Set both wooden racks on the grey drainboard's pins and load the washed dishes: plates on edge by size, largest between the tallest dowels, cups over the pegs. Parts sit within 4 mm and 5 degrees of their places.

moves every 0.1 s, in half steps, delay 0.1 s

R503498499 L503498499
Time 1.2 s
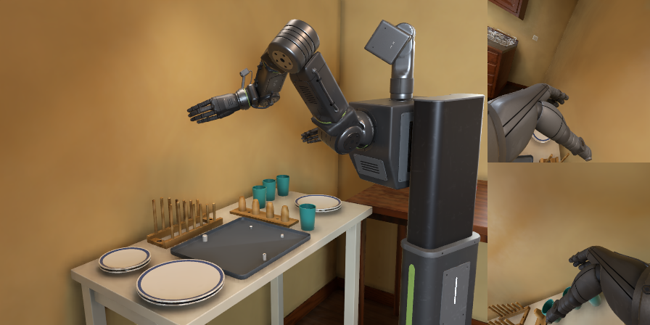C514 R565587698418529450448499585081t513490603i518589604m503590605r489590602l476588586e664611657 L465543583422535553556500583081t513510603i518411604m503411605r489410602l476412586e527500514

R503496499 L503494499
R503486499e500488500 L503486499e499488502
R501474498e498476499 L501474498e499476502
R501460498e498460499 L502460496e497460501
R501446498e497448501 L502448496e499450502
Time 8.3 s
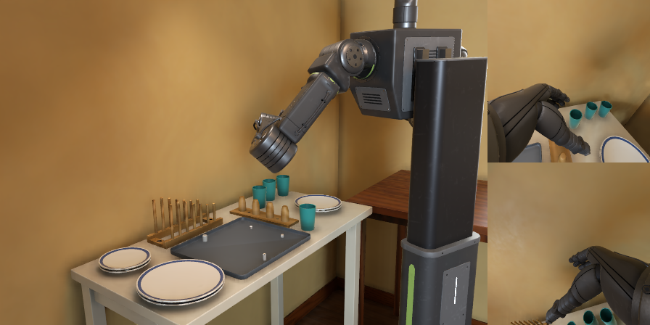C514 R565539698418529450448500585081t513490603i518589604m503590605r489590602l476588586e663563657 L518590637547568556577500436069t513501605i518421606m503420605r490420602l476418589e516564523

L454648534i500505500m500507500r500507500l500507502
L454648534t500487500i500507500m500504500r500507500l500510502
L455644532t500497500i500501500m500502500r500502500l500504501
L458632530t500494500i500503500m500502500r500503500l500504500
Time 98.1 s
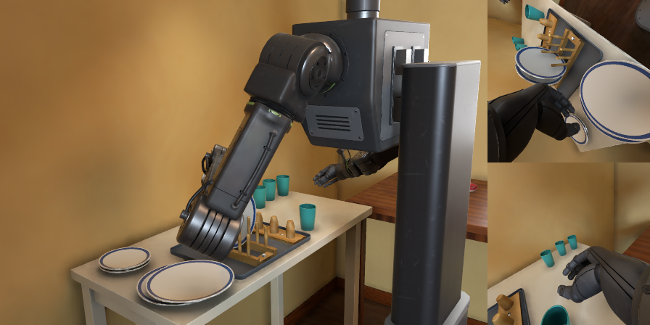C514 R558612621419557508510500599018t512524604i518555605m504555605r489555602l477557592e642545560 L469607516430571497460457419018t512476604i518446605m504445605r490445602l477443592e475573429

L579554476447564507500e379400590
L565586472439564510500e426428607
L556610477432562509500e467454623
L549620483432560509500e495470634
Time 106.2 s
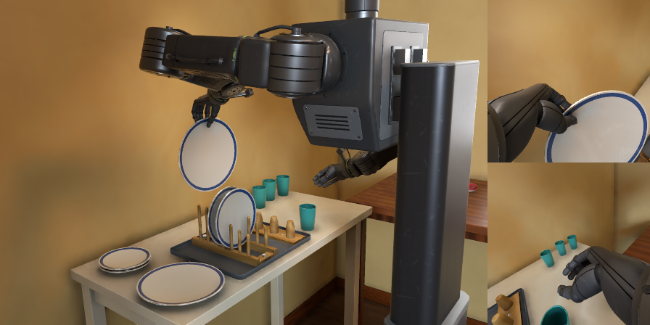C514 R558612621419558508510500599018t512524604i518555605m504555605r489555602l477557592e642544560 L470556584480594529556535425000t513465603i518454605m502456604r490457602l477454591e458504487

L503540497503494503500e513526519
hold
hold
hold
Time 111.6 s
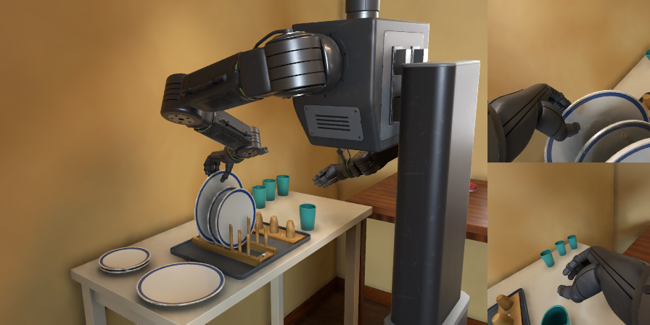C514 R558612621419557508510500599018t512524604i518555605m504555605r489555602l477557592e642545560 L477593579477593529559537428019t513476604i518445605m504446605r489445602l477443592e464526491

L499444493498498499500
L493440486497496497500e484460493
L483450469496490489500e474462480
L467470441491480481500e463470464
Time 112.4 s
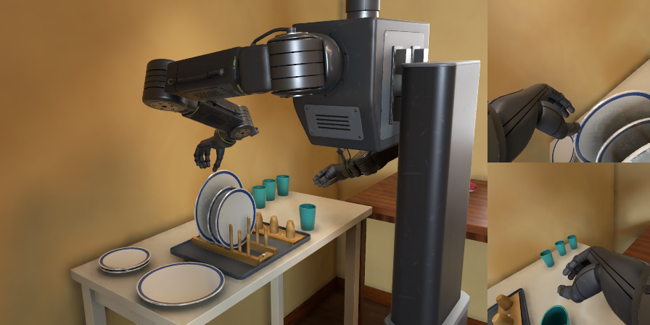C514 R558612621419557508510500599018t512524604i518555605m504555605r489555602l477557592e642545560 L469584565489598519576520438018t513476605i518445605m503445605r489445602l477443592e453518479

L416540355484446453500e448490396
L416540355485444454500e453502385
L416540353485442454500e461508382
L416542353488442453500e468510374
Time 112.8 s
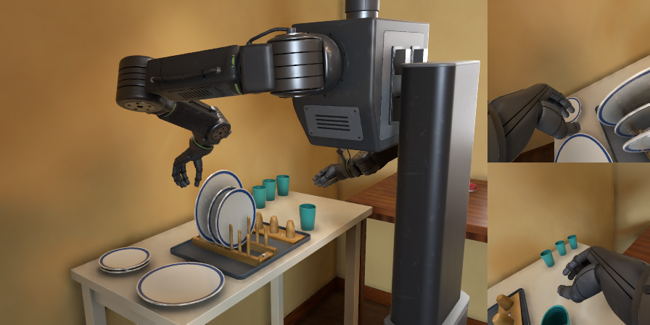C514 R558612621419557508510500599018t512524604i518555605m504555605r489555602l477557592e642545560 L456590542510599510593494462018t513476605i518445605m503445605r489445602l477443592e445517461

L416544353489440456500e477512374
L416546353493438457500e487512378
L424556361494438460500e495518393
L431572375497438463500e503532409
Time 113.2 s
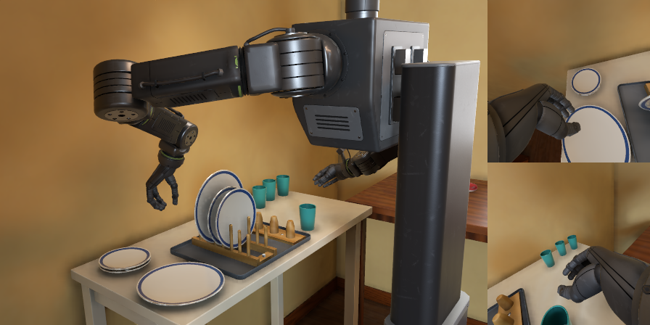C514 R558612621419557508510500599018t512524604i518555605m504555605r489555602l477557592e642545560 L443597520531594512595469495018t513476605i518445605m503445605r489445602l477443592e442519441

L443596396498438466500
L454622416496438470500
L465640432497438472500
L471648441498438475500
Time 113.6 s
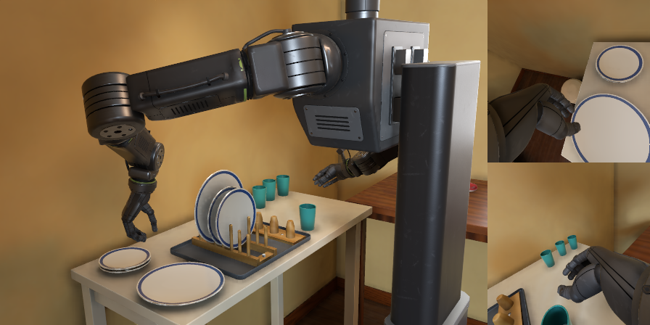C514 R558611621419557508510500599018t512524604i518555605m504555605r489555602l477557592e642545560 L434613504543587523583452527018t513476605i518445605m503445605r489445602l477443592e444528434

L477642448501440478500
L479630453501446483500e525572522
L486600463500458489500e521556522
L491560476501474494500
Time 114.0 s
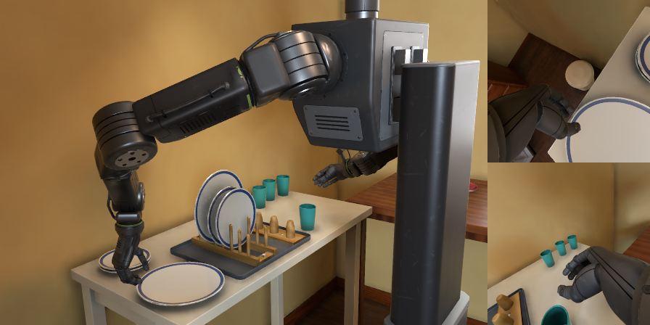C514 R558612621419558508510500599018t512524604i518555605m504555605r489555602l477557592e642545560 L430636496544582537564442551018t513476605i518445605m503445605r489445602l477443592e448540436

hold
L500506496500496500500
hold
hold
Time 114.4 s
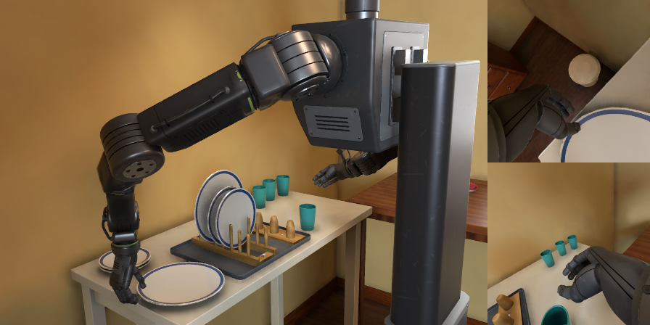C514 R558612621419557508510500599018t512524604i518555605m504555605r489555602l477557592e642545560 L429641494543581541558441556018t513476605i518445605m503445605r489445602l477443592e448542437

hold
hold
L502498501
L501498503
hold
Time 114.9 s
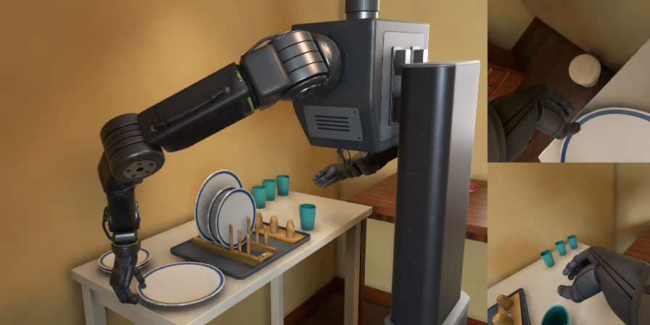C514 R558612621419557508510500599018t512524604i518555605m504555605r489555602l477557592e642545560 L430641495542581541558441556018t513476605i518445605m503445605r489445602l477443592e448542437

L500500500
hold
hold
hold
L507516503
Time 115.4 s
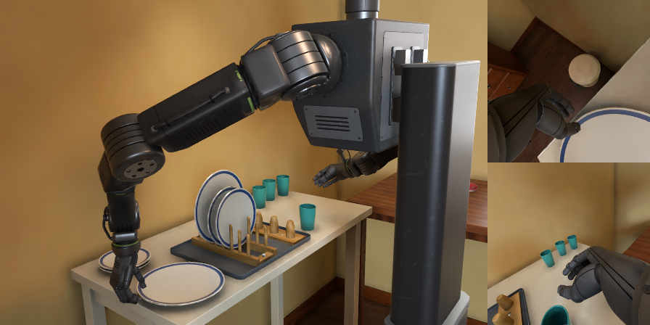C514 R558612621419557508510500599018t512524604i518555605m504555605r489555602l477557592e642545560 L429641495542581541558441556018t513476605i518445605m503445605r489445602l477443592e448542437

L514530508
L518538513
L519534515
L519522517503500499500
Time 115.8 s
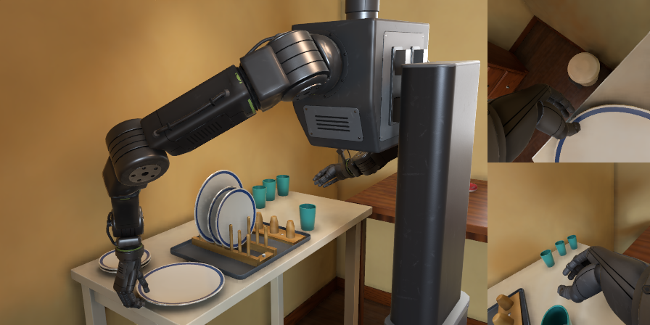C514 R558612621419557508510500599018t512524604i518555605m504555605r489555602l477557592e642545560 L432646497543581541558441556018t513476605i518445605m503445605r489445602l477443592e450546441

L519512515503500497500
L514502513510500491500
L512496508516500483500
L507492503524500476500
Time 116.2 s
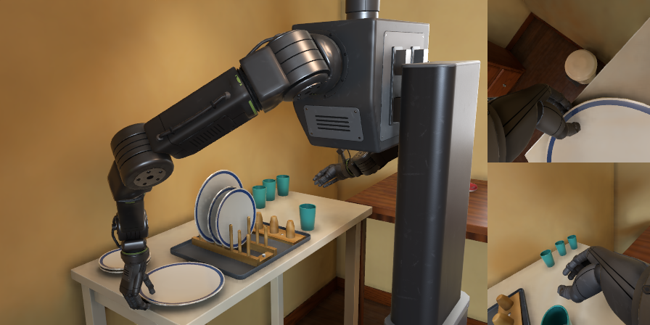C514 R558612621419557508510500599018t512524604i518555605m504555605r489555602l477557592e642545560 L434647499545578544556437554018t513476605i518446605m503446605r489445602l477443592e451547441

L504488500530500467500m501499501
L504488500533500464500
L504488502535500465500
L502488501527500475500
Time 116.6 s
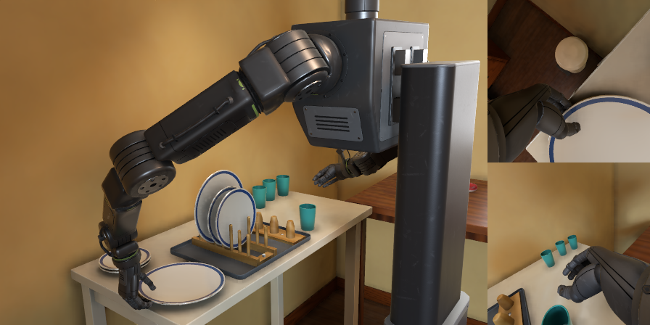C514 R558612621419558508510500599018t512524604i518555605m504555605r489555602l477557592e642545560 L435645500558560555543420542019t513476605i518445606m504444606r489444602l477443592e453551437

Lm500501500r500502500
hold
Lm499502500
Li500502500
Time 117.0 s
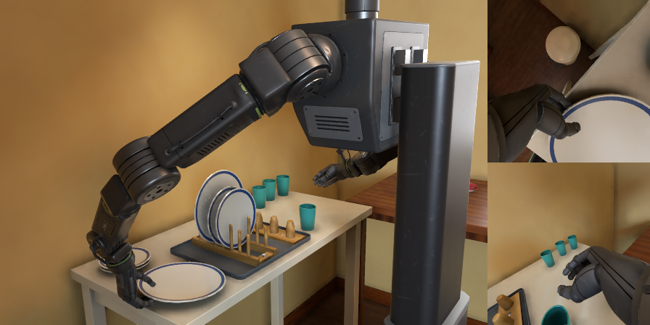C514 R558612621419557508510500599018t512524604i518555605m504555605r489555602l477557592e642545560 L435644500561553559538415537019t513476605i518445606m503445606r489444603l477443592e454552437

Lr500502499
Lt500494500i500501500l500505500
Lm500501499r500501500
Lt500494499l500506500
Lt500494499l500506500
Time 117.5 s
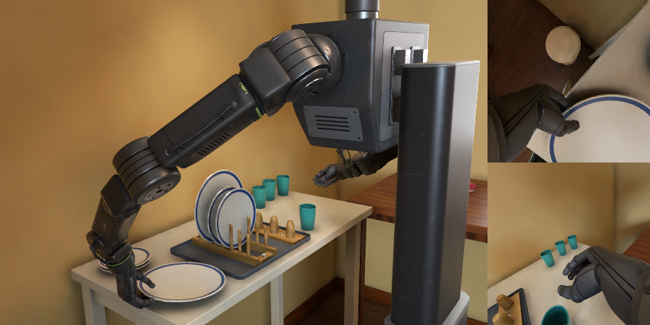C514 R558612621419557508510500599018t512524604i518555605m504555605r489555602l477557592e642545560 L435644500561553559538415537013t513471605i518445606m503445606r489445603l477448592e454552437

Lt499495500l500506500
Ll500506499
Lt500497500l500501499
Lt501497498i500504499m500502499r500502499l501499499
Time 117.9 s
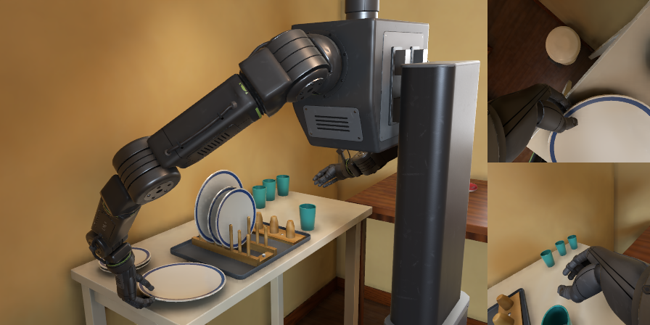C514 R558612621419558508510500599018t512524604i518555605m504555605r489555602l477557592e642545560 L434644499561553558538415537008t512466605i518445606m503445605r489445603l476452592e454552437

Lt502484493i500511497m501505499r500503499
Lt504472483i499518493m501509496r501505498
Lt505468477i499522490m501511495r501505498l500501500
Lr501506498l500502499
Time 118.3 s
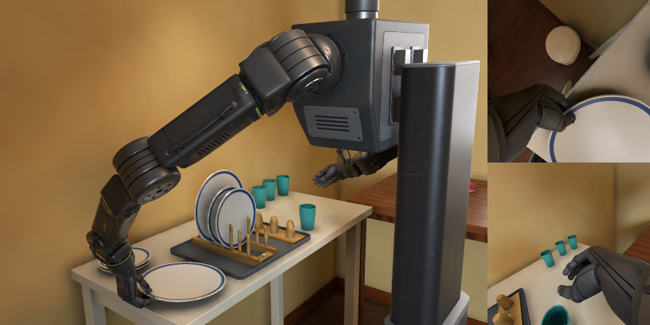C514 R558612621419557508510500599018t512524604i518555605m504555605r489555602l477557592e642545560 L435644500561553558538415537000t513458601i517448605m504448604r490447602l477451592e454552437

L503496499t505472480l501503499
L503490499499498502500i500522489m500511495r500505499
L505472502495498506500
L510446507487500514500e470446478
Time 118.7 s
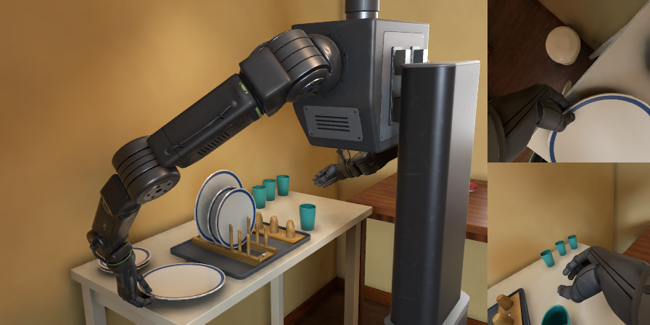C514 R558612621419558508510500599018t512524604i518555605m504555605r489555602l477557592e642545560 L435643500561554558539416537000t514458601i519449605m503448604r490448602l477452591e453551436

L517418512480500520500e463426475
L525392518476500524500e460410478
L531378523475500526500e464412486
L537368530475500526500t504471479i497521490m500510496r500505499l500499501e469416495
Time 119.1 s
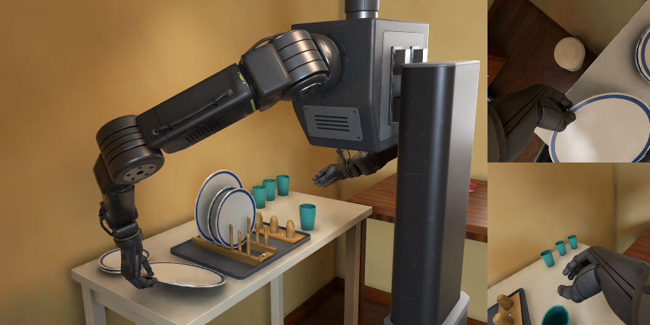C514 R558612621419557508510500599018t512524604i518555605m504555605r489555602l477557592e642545560 L438629502554567551549426547000t514459602i520449605m503449604r490449602l478453591e447538432

L541366536475500526500e475426513
L543366541472500529500
L546366545470500533500e480428559
L544366544467500534500i501523489m501507496l500499500e482408584
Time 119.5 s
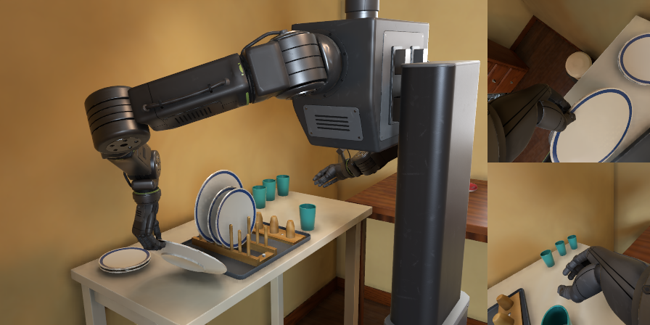C514 R558612621419557508510500599018t512524604i518555605m504555605r489555602l477557592e642545560 L444608508542582540559442557000t514459602i515448605m503450604r489453601l477452592e443527436

L532372545468508536500t504471479m501506497r501503499e488392600
Re499500502 L510384546469518534500e499386609
L479404556474536534500t502469477i499521490e513388613
L448426567477556531500e525396612
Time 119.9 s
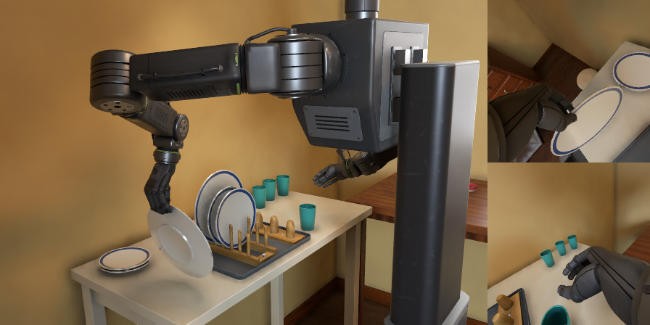C514 R558612621419557508510500599018t512524604i518555605m504555605r489555602l477557592e642545560 L447591516527594523573465559000t515461603i518449604m503450604r490453601l477451592e442510452

L422444577482574531500e530416599
L406454583486584531500e529444578
L398460586492588533500e523470556
L398462586496590533500t502470479i501522490l500501500
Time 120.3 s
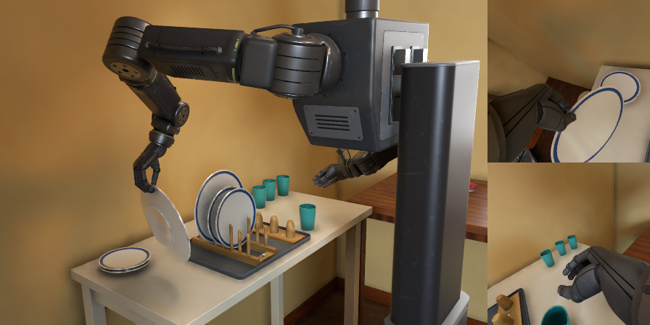C514 R558612621419558508510500599018t512524604i518555605m504555605r489555602l477557592e642545560 L433584528516599504595484525000t515459602i515448604m503451603r490455600l477451592e447499465

L403462586500590535500e505510518
L412460590502590534500e499528508
L432454599506584531500e500532511
L457446612509578528500t502470478i497520491r500504498l500499500
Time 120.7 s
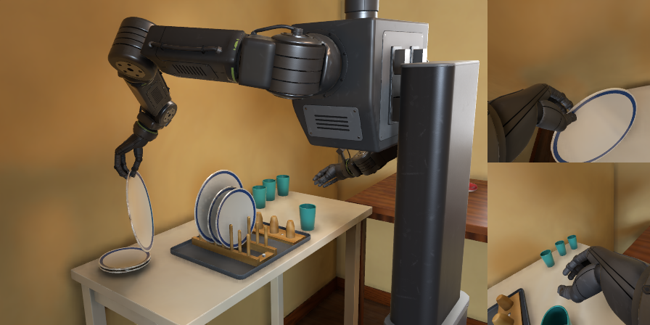C514 R558612621419558508510500599018t512524604i518555605m504555605r489555602l477557592e642545560 L418578543499600501597501476000t515460602i520449605m503450604r490452601l477452592e447501468

L486436625511570525500
L513430637514564524500
L541428634513556519500t502470479i503524489m501507498l500502500e533498563
L570432623512548516500i503525488m501506498r500500501e537490560
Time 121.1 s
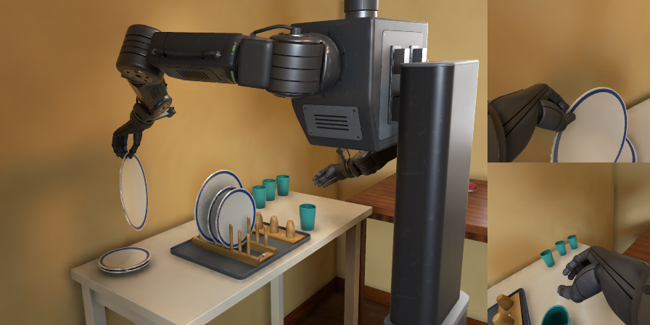C514 R558612621419558508510500599018t512524604i518555605m504555605r489555602l477557592e642545560 L417568565488599508581515443000t514458601i513448605m503451603r490456599l477452592e451503476

L599438601512540512500e534480552
L627446579509530509500e533472543
L647452559508524506500i498524489r500505498l500499500e531470538
L658456548506520505500e535470540
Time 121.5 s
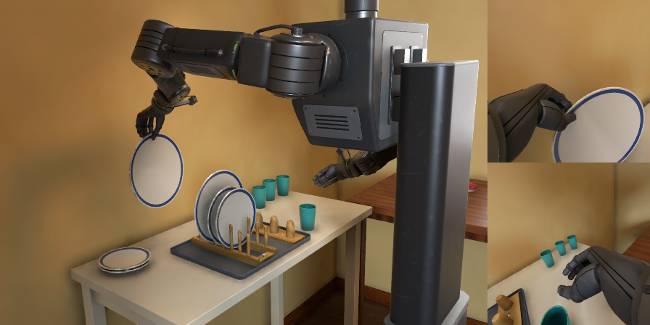C514 R558612621419557508510500599018t512524604i518555605m504555605r489555602l477557592e642545560 L435560580484597516568522430000t515459602i519449605m504450604r490453602l477453592e456499483

L653460544507516503500t501470479i498522490r501506497e539474541
L642466539505514502500e541480545
L615476532504512502500e537490540
L584490522502510501500t500471480i500524488l500501500e528498530
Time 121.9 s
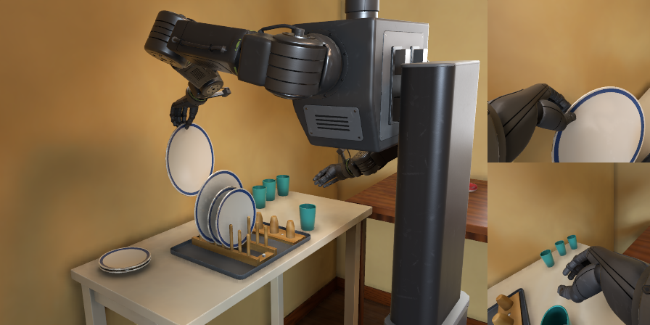C514 R558612621419557508510500599018t512524604i518555605m504555605r489555602l477557592e642545560 L458555587484597520561526425000t515458602i515448605m504451604r490456600l477452592e462495490

L552506510502506501500e518510523
L525520502e511516516
L510524498e506518511
Le504510506
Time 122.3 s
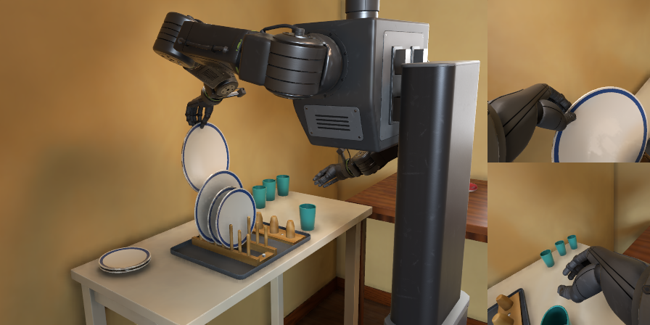C514 R558612621419557508510500599018t512524604i518555605m504555605r489555602l477557592e642544560 L465557589484596521559526424000t515459602i518448606m504451604r490455601l477453592e464496492

hold
hold
hold
hold
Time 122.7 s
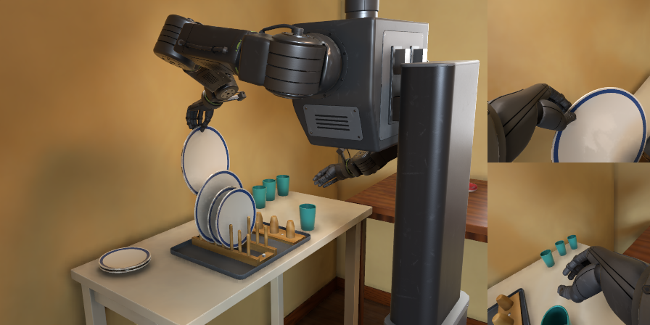C514 R558612621419557508510500599018t512524604i518555605m504555605r489555602l477557592e642544560 L465558589484596521559527424000t515459602i518448606m504451604r490455601l477453592e465497493

hold
Lt499471480m500505498r500505498l500499500
L501494494
hold
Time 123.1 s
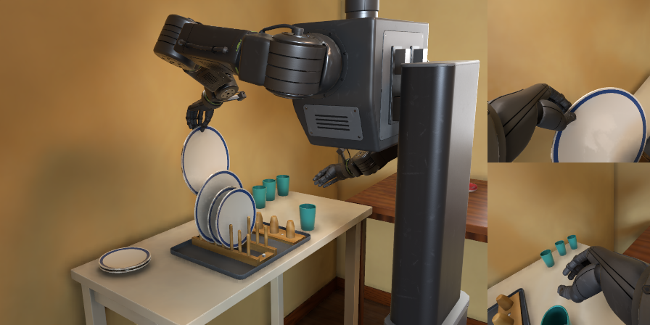C514 R558612621419557508510500599018t512524604i518555605m504555605r489555602l477557592e642544560 L465558589484596521559527424000t515459602i518448606m504451604r490455601l477453592e465497493

hold
L501494494t498471480r501506497l500501500
hold
hold
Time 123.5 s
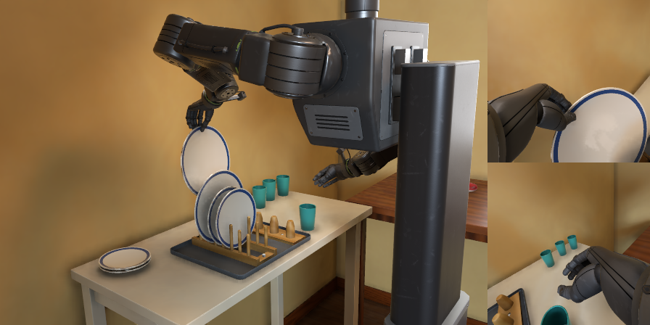C514 R558612621419557508510500599018t512524604i518555605m504555605r489555602l477557592e642544560 L465558589484596521559527424000t515459602i518448606m504451604r490455601l477453592e464497492

L500496496
Ll500499500
L501500494500504500500
L501504492500506500500
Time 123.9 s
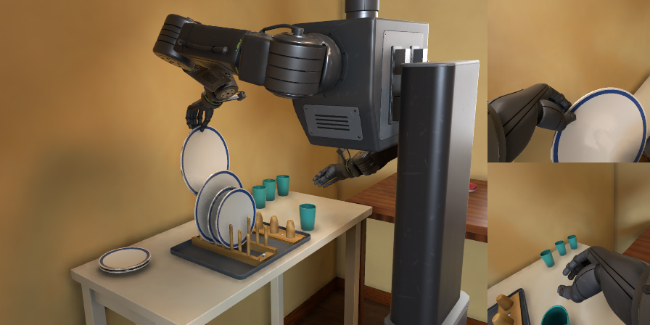C514 R558612621419557508510500599018t512524604i518555605m504555605r489555602l477557592e642544560 L465558589484596521559527423000t515459602i518448605m504451604r490455601l477453592e464497492

L502506490500508500500
L500508489502510501500
L503508488502510501500t497472481r501507496l500501500
L502508490500510500500
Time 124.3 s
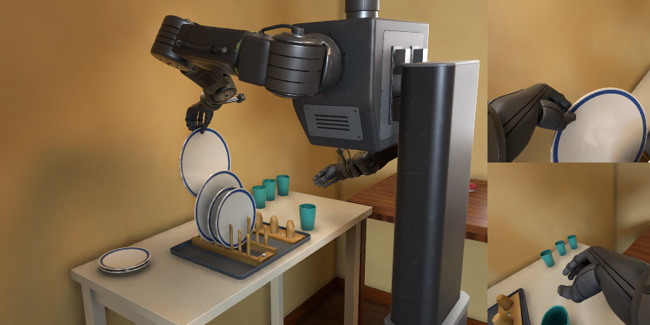C514 R558612621419557508510500599018t512524604i518555605m504555605r489555602l477557592e642544560 L465560588485596522555527421000t514459602i518448605m504451604r490455601l477452592e463498491

L502504490
hold
hold
Ll500499500
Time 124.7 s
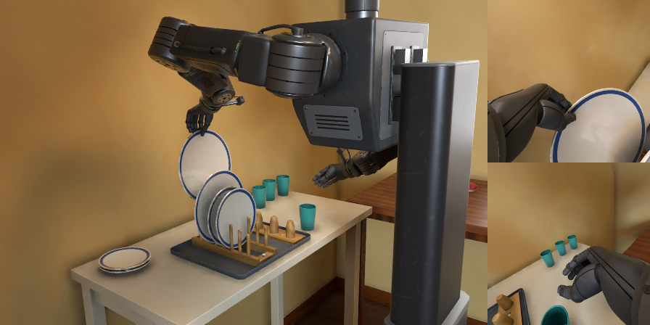C514 R558612621419557508510500599018t512524604i518555605m504555605r489555602l477557592e642545560 L465561587485596522552526419000t514459602i518448605m504451604r490455600l477453592e462498490

hold
hold
L503504497502502501500
L506512496502504501500
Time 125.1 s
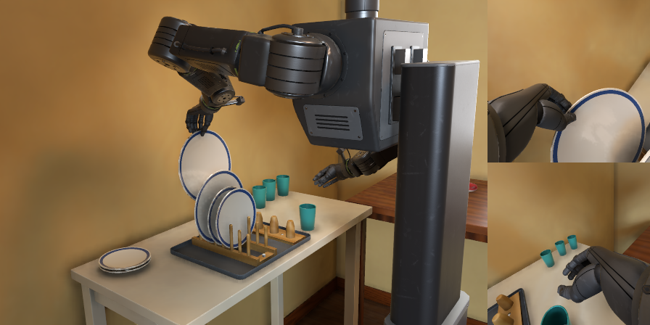C514 R558612621419557508510500599018t512524604i518555605m504555605r489555602l477557592e642544560 L465561587485596522552526419000t514459602i518448605m504451604r490455600l477452592e462498490

L510528493504504502500
L514538489505502504500
L519550482508502508500
L523556477509500510500e494558499
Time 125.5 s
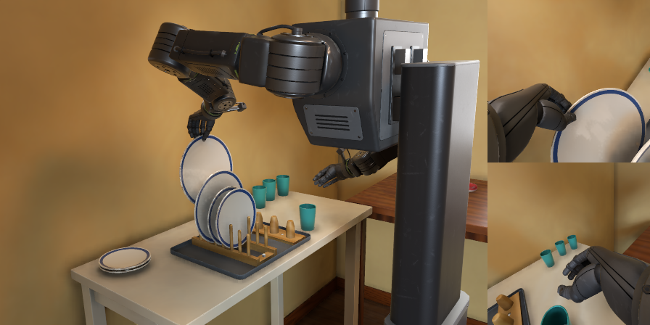C514 R558612621419557508510500599018t512524604i518555605m504555605r489555602l477557592e642544560 L467567587484596524550529419000t514459602i518448605m504451604r490455600l477452592e462502490

L524560476510500511500
L523562477509500509500
L520564480508500508500e501568498
L516566483t496472481m500504499r501507496e503574497
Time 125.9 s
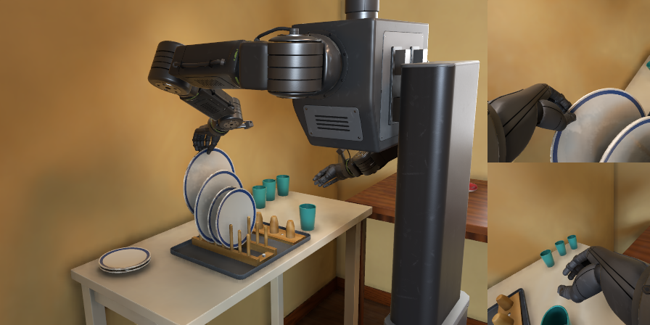C514 R558612621419557508510500599018t512524604i518555605m504555605r489555602l477557592e642544560 L470578584479593529549536420000t514459602i518448605m504451604r490455600l477452592e461512490

L512564488
L507560490
L506552492
L503542493
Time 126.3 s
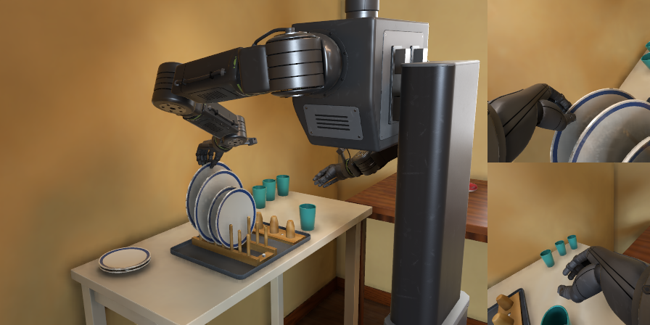C514 R558612621419558508510500599018t512524604i518555605m504555605r489555602l477557592e642544560 L471588583478593530549537421000t514459602i518448605m504451605r490455600l477452592e462522489

L502526495
hold
L502500496
hold
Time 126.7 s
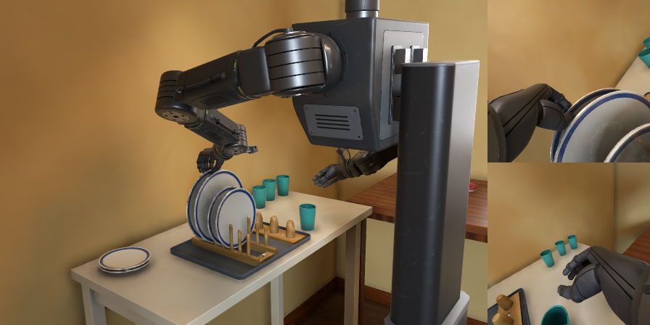C514 R558612621419557508510500599018t512524604i518555605m504555605r489555602l477557592e642544560 L472592583478593530548537421000t514459602i518448605m504451605r490455600l477452592e462525489

hold
L501500498t497478487i499518492m500503498r501506497
Lt498492496i500506498m500501499r500502499
Lt500501500i500499500m500499500r500499500
Li500499500m500499500r500499500l500498500
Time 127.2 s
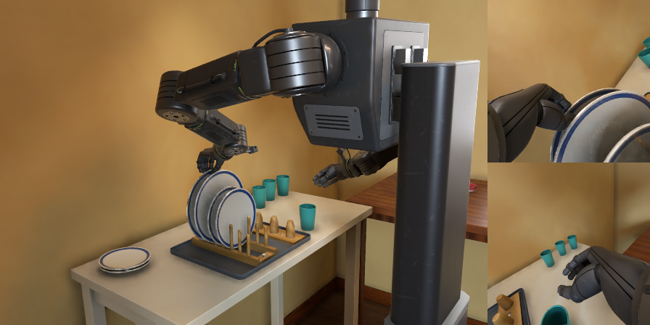C514 R558612621419557508510500599018t512524604i518555605m504555605r489555602l477557592e642545560 L472592583478593530548537421000t515460602i518447606m503450605r490455600l477452592e463525490

L500500496t499502500i500499500m500498500r500498500l500497500
Lt499502500i500498500m500498500r500498500l500496500
Lt499509500i500495499m500494500r500494500l500493500
Lt498514501i500495499m500496500r500493501l500494500
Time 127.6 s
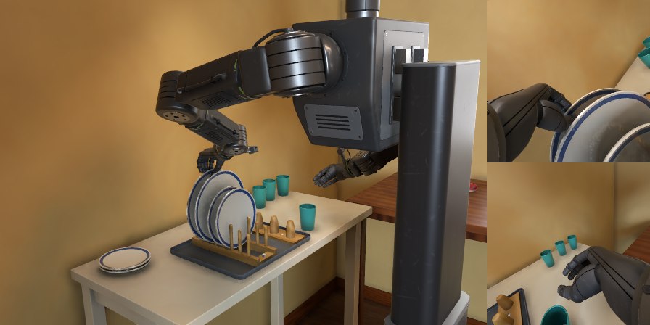C514 R558612621419557508510500599018t512524604i518555605m504555605r489555602l477557592e642545560 L472592583478593530548537421004t514462603i518445606m503448605r490452600l477449592e462525489

Lt498516502i500497500m500498501
Lt499510501m500501500r500497501l500498500
L501496498t500503501i500502500m500501500
L499490497i500504500r500499501
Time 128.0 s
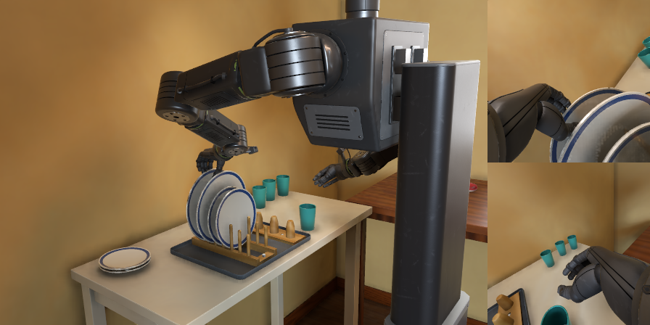C514 R558612621419557508510500599018t512524604i518555605m504555605r489555602l477557592e642545560 L472592582478593530548537421022t513477604i518441606m503445605r490446601l477444592e462526489

L499478497i500504500
L500460496i500503500e492472499
L502444495e487460494
L505430485e484450493
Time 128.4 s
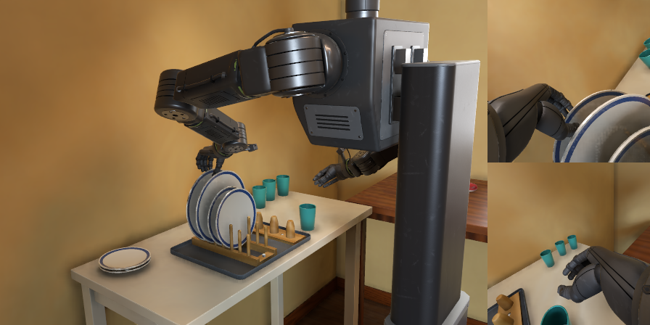C514 R558612621419557508510500599018t512524604i518555605m504555605r489555602l477557592e642545560 L472588583478593530548537421019t513476604i518445605m503445605r490445602l477443592e461522489

L510424472e476448480
L517426446e468444468
L526430422
L530436404
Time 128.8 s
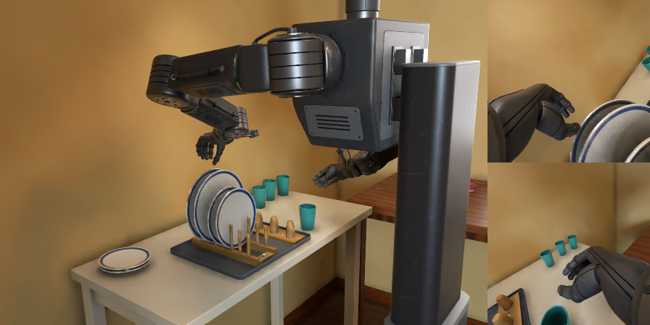C514 R558612621419557508510500599018t512524604i518555605m504555605r489555602l477557592e642545560 L473577578478593530548537421019t513476604i518445605m503445605r490445602l477443592e457514485

L531444402
L522462427
hold
L505492485
